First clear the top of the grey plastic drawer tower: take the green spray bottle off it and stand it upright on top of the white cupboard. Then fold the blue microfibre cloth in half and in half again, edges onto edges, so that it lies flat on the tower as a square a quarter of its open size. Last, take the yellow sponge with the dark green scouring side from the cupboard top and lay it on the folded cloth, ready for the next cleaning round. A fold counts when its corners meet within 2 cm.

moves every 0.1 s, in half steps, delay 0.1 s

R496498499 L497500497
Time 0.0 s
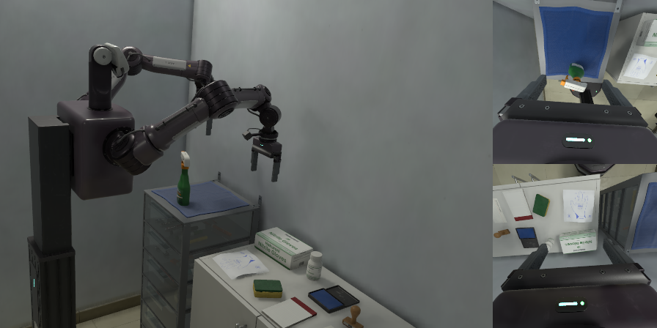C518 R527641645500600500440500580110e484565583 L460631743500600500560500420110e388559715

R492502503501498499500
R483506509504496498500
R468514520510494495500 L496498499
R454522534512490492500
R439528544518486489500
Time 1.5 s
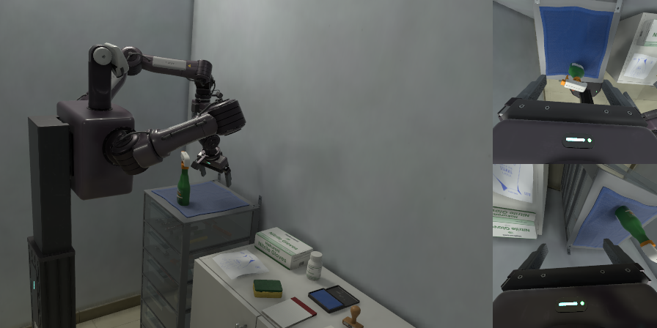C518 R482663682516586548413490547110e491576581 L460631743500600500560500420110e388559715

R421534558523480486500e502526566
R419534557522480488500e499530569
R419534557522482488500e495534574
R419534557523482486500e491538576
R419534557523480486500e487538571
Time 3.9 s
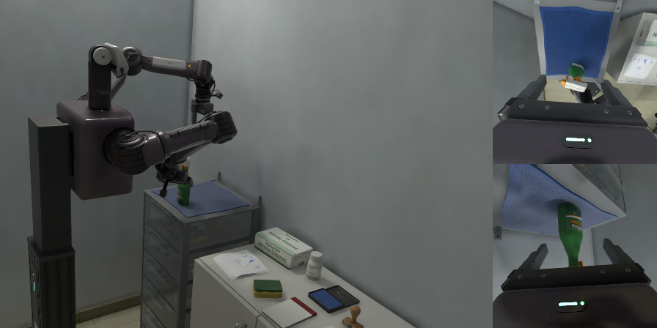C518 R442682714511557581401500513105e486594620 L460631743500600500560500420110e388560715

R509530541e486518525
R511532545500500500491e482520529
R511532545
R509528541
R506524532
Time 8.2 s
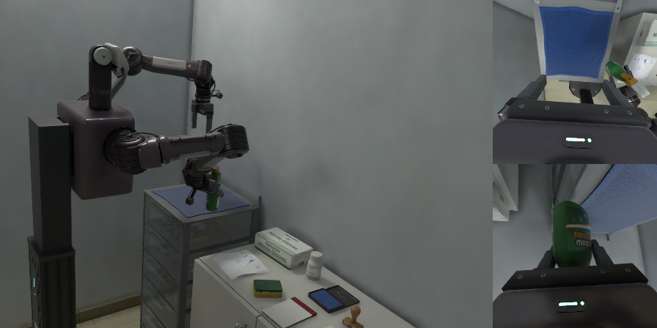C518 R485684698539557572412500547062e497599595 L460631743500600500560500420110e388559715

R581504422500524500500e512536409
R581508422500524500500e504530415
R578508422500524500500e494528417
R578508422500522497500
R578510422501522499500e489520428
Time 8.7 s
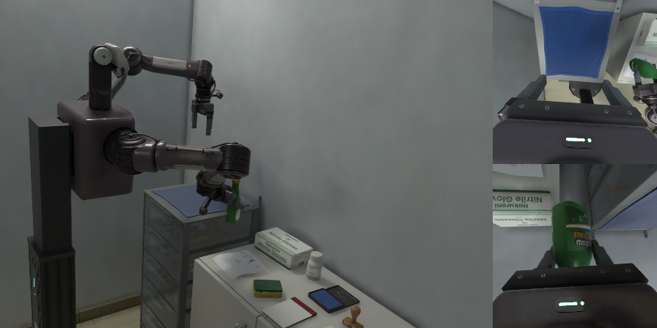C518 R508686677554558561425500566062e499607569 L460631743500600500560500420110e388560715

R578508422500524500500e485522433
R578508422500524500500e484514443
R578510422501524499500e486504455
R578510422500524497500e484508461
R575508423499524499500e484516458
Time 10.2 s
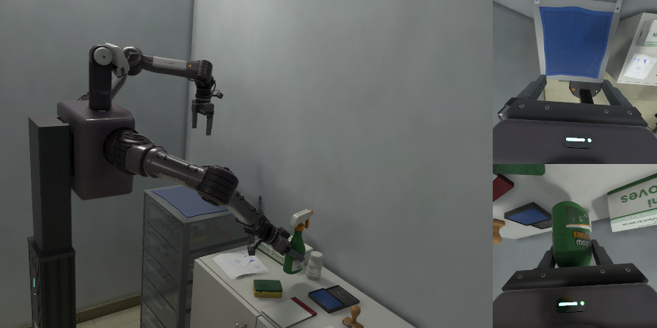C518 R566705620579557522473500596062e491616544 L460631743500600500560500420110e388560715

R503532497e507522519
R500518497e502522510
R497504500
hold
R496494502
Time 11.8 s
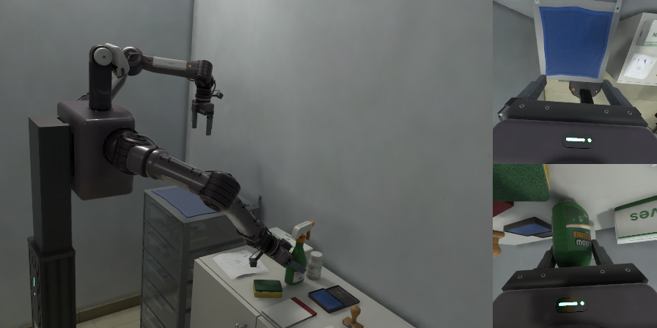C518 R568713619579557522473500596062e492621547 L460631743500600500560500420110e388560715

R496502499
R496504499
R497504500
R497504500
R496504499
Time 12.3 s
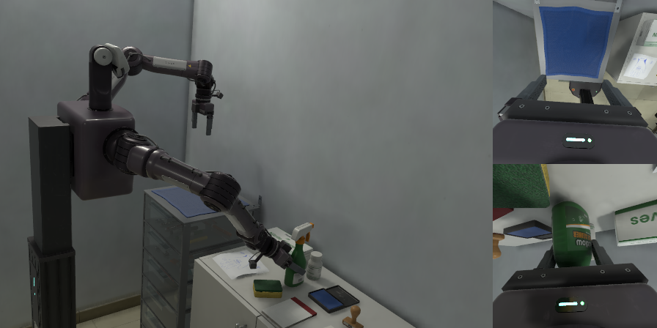C518 R568716619579557522473500596062e492622548 L460631743500600500560500420110e388560715

R496502499
R496494499
hold
hold
hold
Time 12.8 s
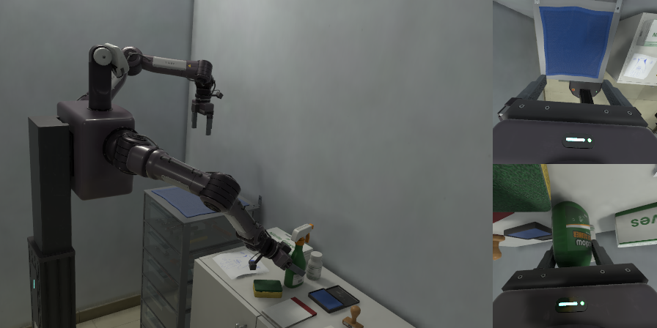C518 R568716619579557522473500596062e492622548 L460631743500600500560500420110e388560715

hold
hold
R496494502500500500518
R497496500
hold
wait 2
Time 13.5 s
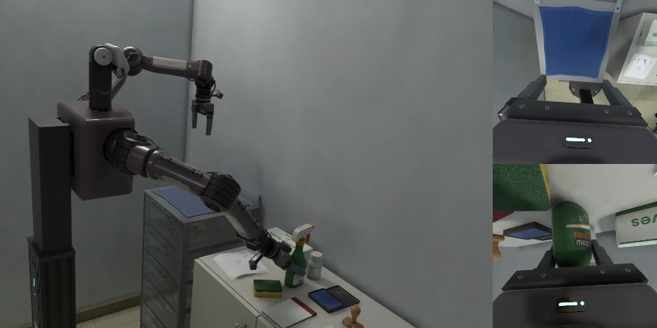C518 R568716619579558522473500596062e492622548 L460631743500600500560500420110e388560715

hold
hold
hold
hold
hold
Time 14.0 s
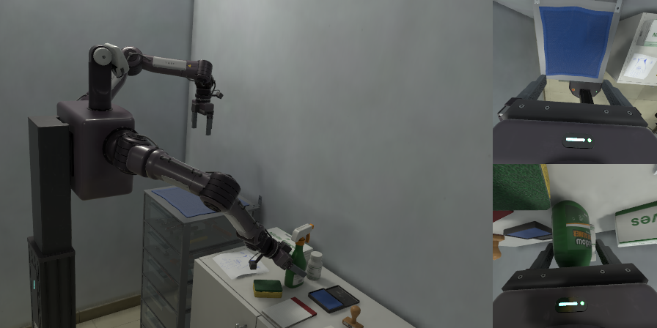C518 R568716619579558522473500596080e492622548 L460631743500600500560500420110e388560715

R494498500
R490494499
R483488495
R473478491
R461470489
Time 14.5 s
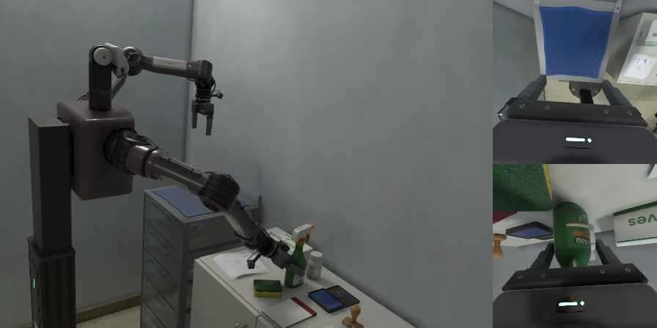C518 R565715618579558522473500596080e492622547 L460631743500600500560500420110e388560715

R448462486500502500500
R438458482497500503500
R430458482497498506500 L492504500500504500500
R427460488496496507460 L487512502500508500460
R429466501492492509460 L480522504500516500460
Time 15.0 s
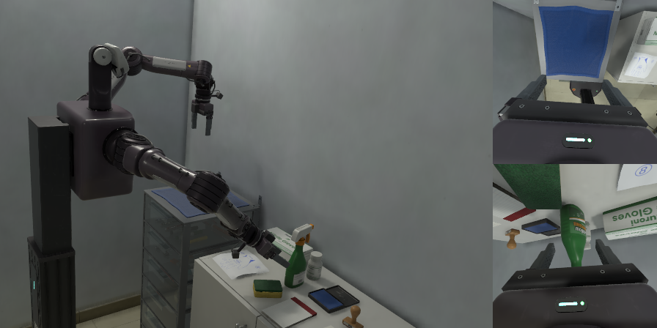C518 R549705614577560522472500596080e485617535 L459632743500600500558500418110e388560715

R434472519489486509460 L475532507500522500460
R440478537486478509500 L467542510500530500500
R446482551485472508460e516492518 L462548512499534499500
R449484556483470507468e527490530 L461550510499536499460
R451486558482470505500 L461552508501536499460e469524531
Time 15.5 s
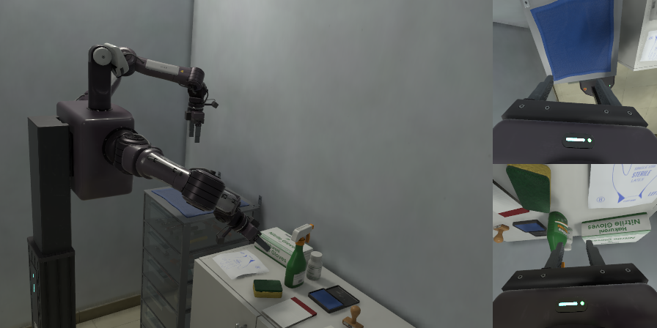C518 R533698623567569528454509588040e482615531 L452643745500600500535500406076e380562721

R449486556482468505500 L461550508501536499460e471530535
R451486558485468505500 L459550509500536500472e472534534
R449486559485470505500 L459550509500536500500
R448486558482470505500 L462550509500534500500e477530525
R449484556482468505500 L462550509500534500500e477532525
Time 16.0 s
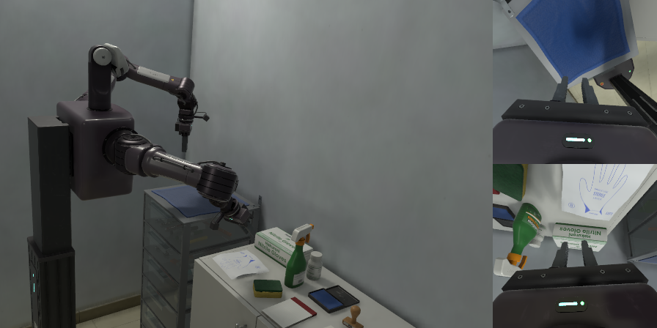C518 R520695640553577534429519568026e490613542 L442657748500600500500500400027e370569730

R450486555483468507500 L461552508500536500500e476538527
R449486556483470507500 L461550508500536500500e476540524
R450486555483470507500 L462550509500536500500e477540522
R450484555485468505500 L461550508500536500500e477538520
R449484554483468504500 L461550508500536500500e475540518
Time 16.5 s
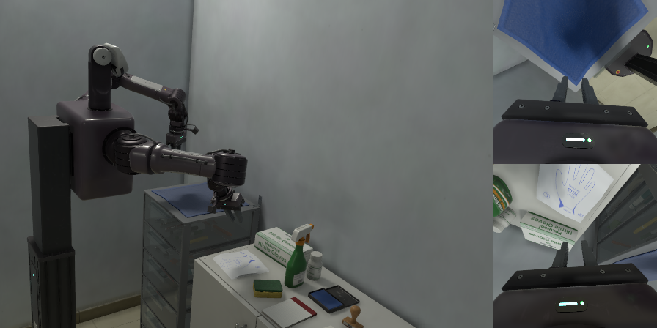C518 R507691656538586535411523541026e497609560 L432672751500600500466500406027e362579737

R449486554482470505500 L461550508500536500500e478540515
R450486555483470507500 L462550509500536500500e477540514
R450488552483468507500 L464550508500536500500e477546514
R447492549485468505500 L464550508500534500500e476544511
R446498545485470505500 L465550506501534499500e481534507
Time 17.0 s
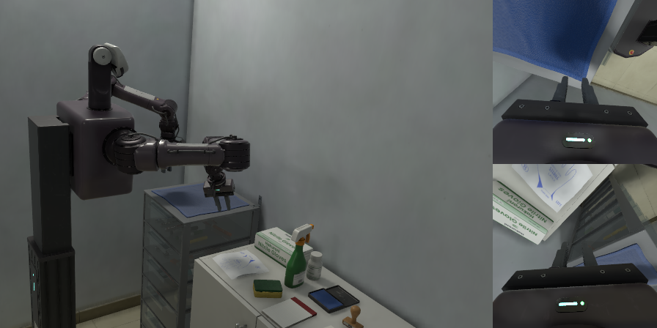C518 R493688671523593529403522508026e499604581 L422686754500600499436499423027e354590742

R447504541483470507500 L469548504501530499500e485532505
R445510540483470507500 L476548503500524500500e492534506
R444514538485468505500 L483548501500516500500e497534506
R444516535485468505500 L490544499501508501500e506530505
R445516534483470507500 L496538499
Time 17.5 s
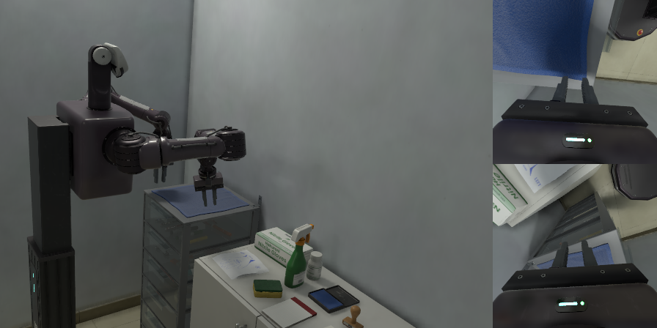C518 R478690684511598519404515476026e496603602 L415701756500600499421499439027e348600743

R444514535483470507500e462496578 L500524497501502499500
R445514534485470505500e452482580 L500514497
R449516532486470504500e449486575 L498506496
R453518531486472504500
R464526522489480503500
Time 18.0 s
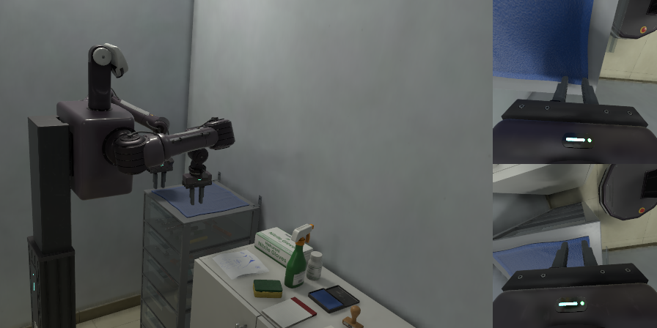C518 R463695694502600505415505448026e485601622 L415706756500600500420500440027e349603744

R475534513493486502500
R488536505
R494534500500498500500
R498526496
R498516496
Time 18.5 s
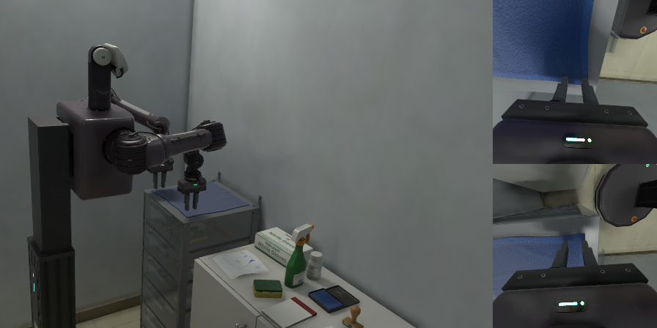C518 R459705698500600500420501440026e478606631 L415706756500600500420500440027e349603744

R500506497
hold
hold
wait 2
R501498496 L498496496
R503498494
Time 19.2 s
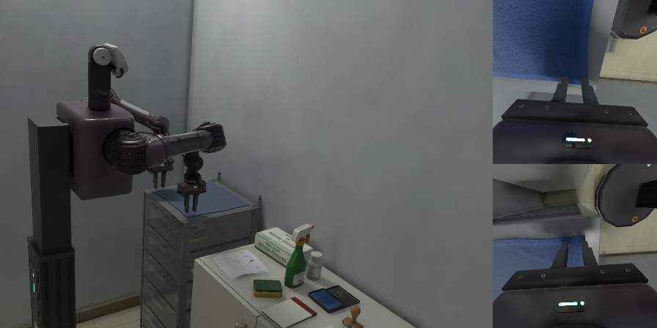C518 R459706697501600500420501440026e478607632 L415706756500600500420500440027e349603744

hold
hold
hold
R499506499 L493500496
R499512499 L486502495
R500512497 L481506497
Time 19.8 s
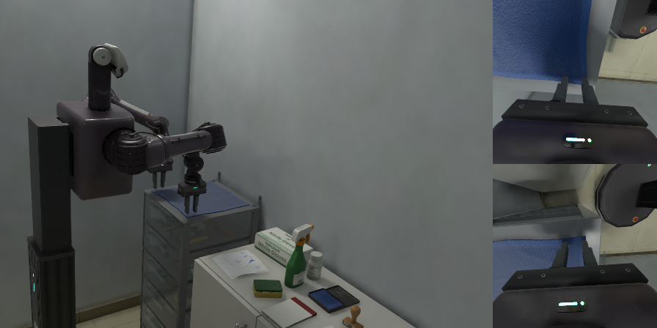C518 R459707697501600501420501440026e478607632 L414706756500600500420500440027e348604744

R498510496 L484508497
L490510496
L497508497
hold
hold
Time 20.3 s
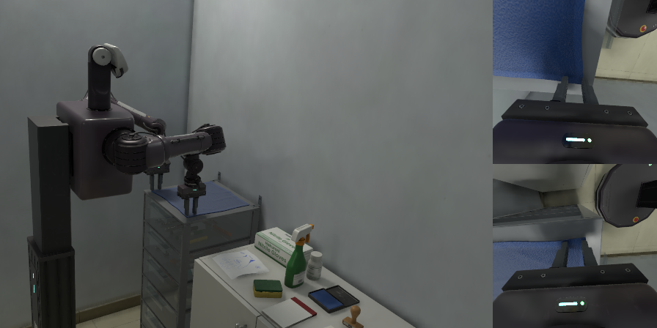C518 R459709697501600501420501440026e478609632 L411709756500600500420500440027e346605743

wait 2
R500500497 L500500497
R500502497 L500502497
R500504497 L500502497
L498502496
R500500497
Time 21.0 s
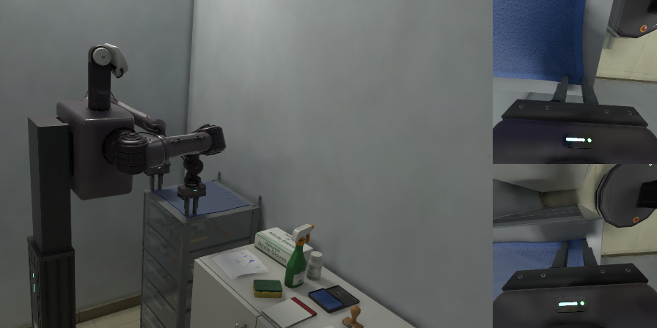C518 R459710697501600500420501440026e478609632 L411710756500600500420500440027e347605743

R500500497 L497500497
hold
R500500497
L500498497
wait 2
R498500496 L500500497
R498502496 L500502497
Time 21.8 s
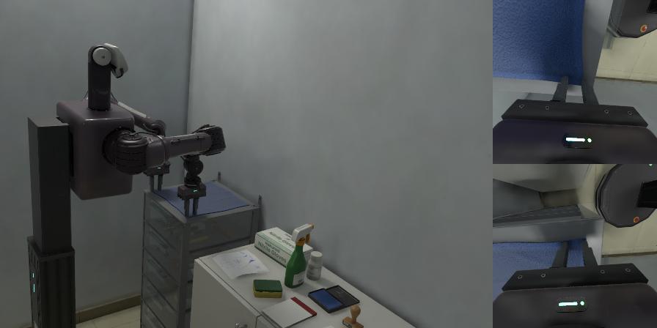C518 R459710697501600501420501440026e478610632 L411710756500600500420500440027e346605743

R500502497
R500502497 L500500497
R500504497 L500502497
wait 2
R500502497500500500494 L500502497499500501494
hold
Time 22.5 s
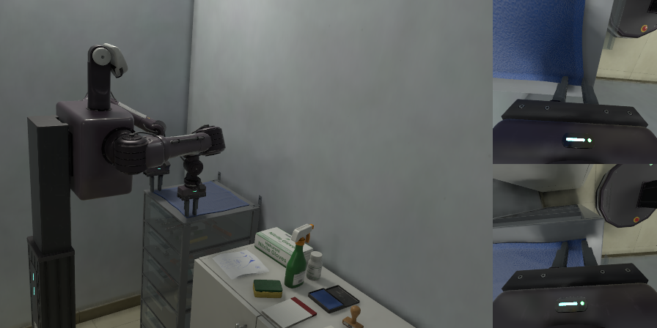C518 R459710697501600501420501440026e478610632 L411711755500600500420500440026e347605744

R500504497
hold
R500504497500500500494 L499502499500500500494
hold
R498504496500500500494 L497502497500500500495
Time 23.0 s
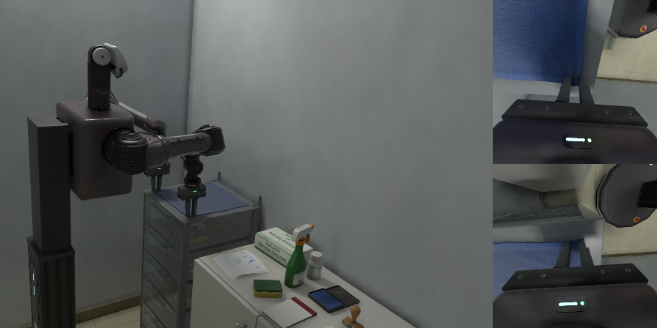C518 R459710697501600501420501440017e478610632 L411711755500600500420500440015e347605744

hold
R500504497500500500496 L497502497500500500497
hold
R501504496500500500497 L497504497501500501497
hold
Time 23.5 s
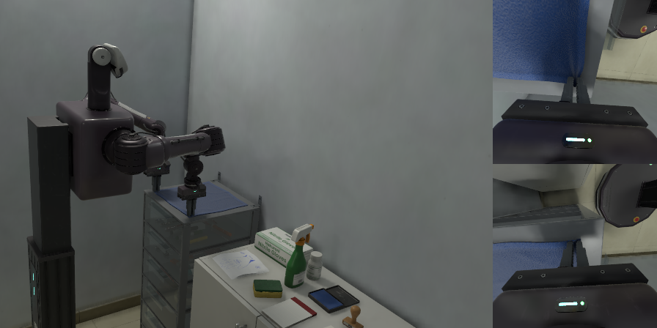C518 R459710698500600501420501440006e478610632 L411710755501600500420500440006e347605744

hold
hold
R498494496 L497494497
R498482496500500500504 L497482497499498501504
R498464496 L497462497
R500444494 L496444496
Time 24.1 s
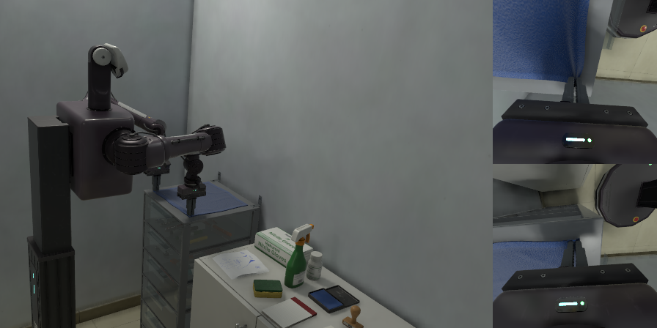C518 R459709698500600501420501440004e478609632 L411709756500600500420500440004e346605743

R497430494 L497428494
R497422494e496446496 L497420494
R500420494e490434496 L498418496
R498420496e486432495 L497420497
R497420494e484436494 L498420496
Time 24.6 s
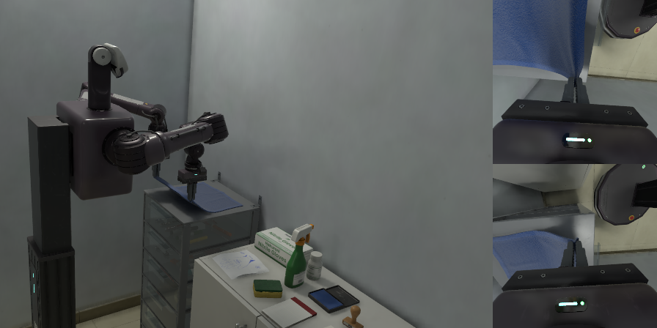C518 R459690697500600501420501440004e479596629 L411690755500600500420500440004e341601742

R497422494e480438493 L498422496e503466494
R498430496e478444491 L498428496e505452491
R498440496e481458494 L498438496e505450488
R498456496e486472498 L497456497e505460491
R498472496e487480499 L497472497e505474494
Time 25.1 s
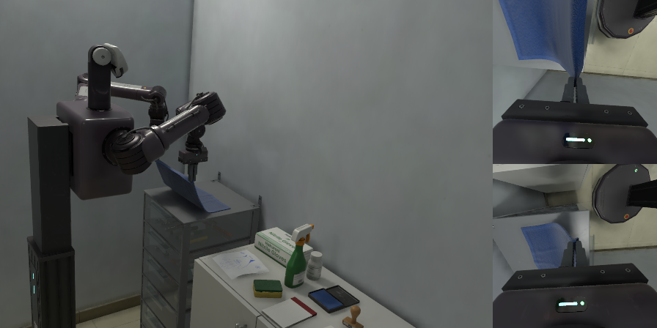C518 R458670697500600501420501440004e475580626 L410670755500600500420500440004e339591739

R500488497 L500486497
R500496497
hold
hold
hold
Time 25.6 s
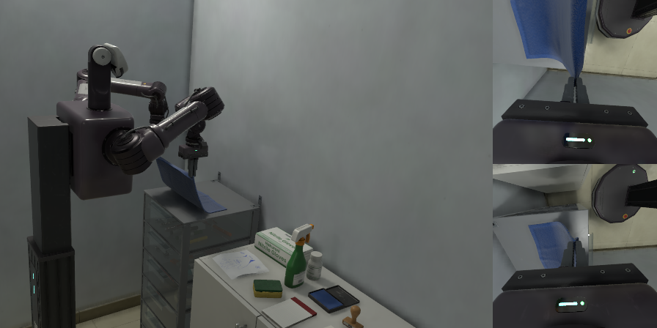C518 R458667697500600501420501440004e473577625 L410667755500600499420500440004e339588738

hold
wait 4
R500506500 L501506501
R504516504 L505516507
R511530512 L509528514
R517540520501500501500 L512540519
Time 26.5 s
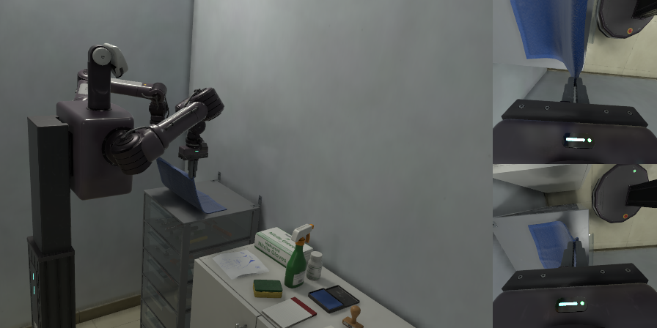C518 R458668697500600501420500440004e473578626 L411668756500600499420500440004e340588739

R523548526503500503500 L521548524
R527552527504500504500 L527550527
R533550527507500504500 L533550527
R537548525509500505500 L535546527
R537546525509500505500 L537544525e556522510
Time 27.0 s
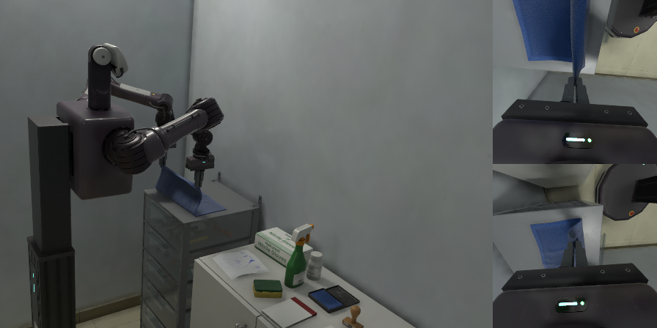C518 R465682705497600503420500440004e474588631 L417682763500600499420499440004e350590741

R537546525509500505500 L537544525e553532510
R535542524509500505500 L534544525e553534507
R534540522509500505500 L532542524e554528503
R531538520507500504500 L529536521e550532502
R528534517504500504500 L528532517e545534501
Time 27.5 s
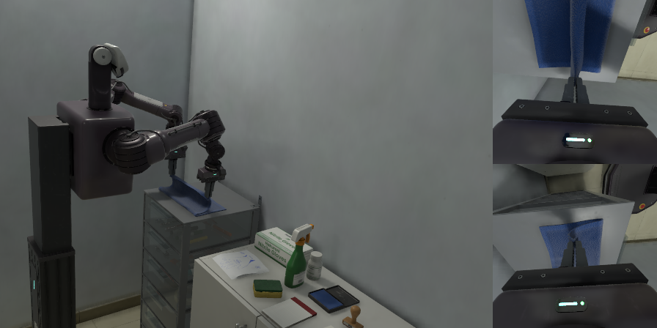C518 R476695713492599511420500440004e475598633 L428695771500600499420499440004e364597743

R523530516504498504500 L523530516e545530498
R522526514506500503500 L521528516
R519524512504500501500 L520522513
R516520509503500503500 L518518510
R512514505 L510512507
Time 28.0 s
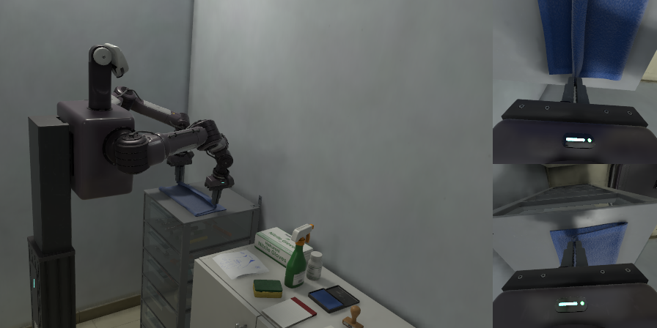C518 R483704718488598515420500440004e472607637 L435704776500600499420499440004e374604742

R507508501503500500536 L506508503501500499536
hold
hold
L498498496501500501500
hold
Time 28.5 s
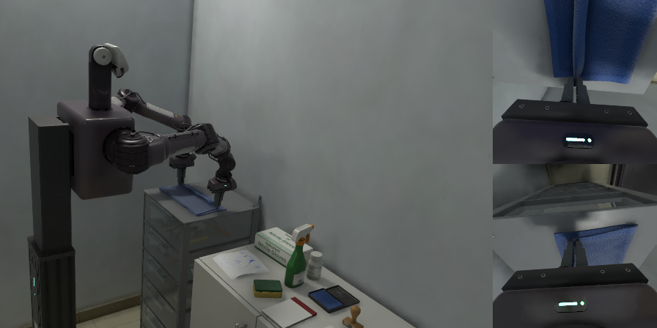C518 R485706720488598516420500440004e471610638 L437706777501600500420500440012e377606742

hold
hold
hold
hold
hold
hold
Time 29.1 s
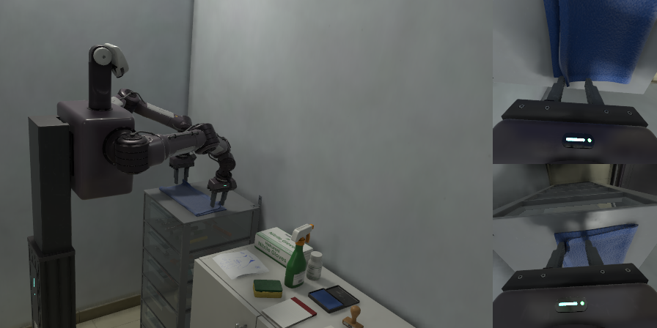C518 R485706720488598516420500440040e471610638 L437706777500600500420500440040e377606742

hold
R498500493
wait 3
R501490496 L500490500
R503482497 L503482500
R506470500 L506468500
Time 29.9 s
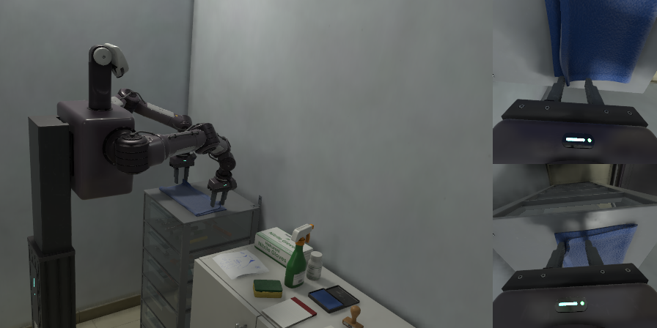C518 R485705720488598516420500440040e471610638 L437705778500600500420500440040e378606742

R507462498 L507458501
R509456487499498499500 L514456496500496500500
R514458472498494496540 L516460488500488500494
R517468448498488493540 L520470475500480500500
R519480425497484492540e539456457 L524482462500474500500
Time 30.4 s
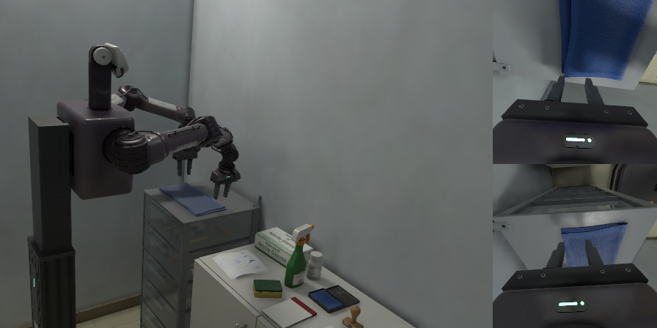C518 R488695717489598515422501437040e473603636 L441695777500600500424500435040e379602741

R521488405494480489540e540452447 L526492451500468500500
R522494396494478486540e537454441 L527498446500464500500
R519496393494478486531e539470436 L525502445500464500500
R519494393494476486500e538480434 L525502445500464500500
R521496393494476486500e531478433 L527502446500464500500
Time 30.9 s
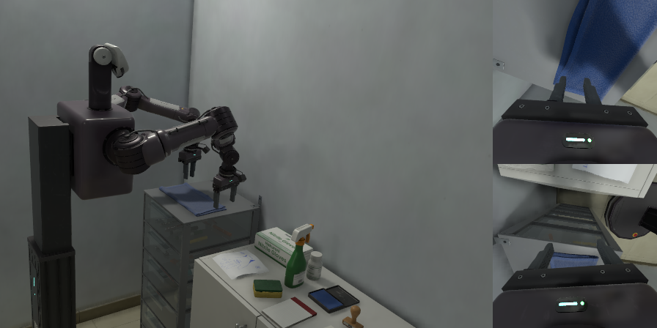C518 R493693691499600509437506423088e485590618 L448694764500600500448500414034e380602740

R523496394494476486500e530488428 L527500446500464500500
R520496394494476486500e527494428 L527500446500464500500e528502490
R520496394494478486500e526500424 L528500445499464499500e530494487
R523496394494478486500e520498424 L527500446499462499500e530498484
R522496396494478486500e516504420 L527500446500462500500e530504487
